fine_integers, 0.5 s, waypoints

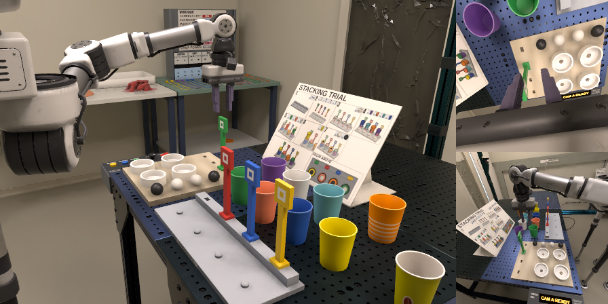R 726 251 240, 0 -1 -100, -100 0 0, 30. Base. Camera 214 -676 492, 47 81 -35, 87 -49 1
72553,25138,24003,22192,-22099,50,3009,0,0,0

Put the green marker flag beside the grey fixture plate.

76093,31228,22350,22255,-22165,18,3009,-8,17,4
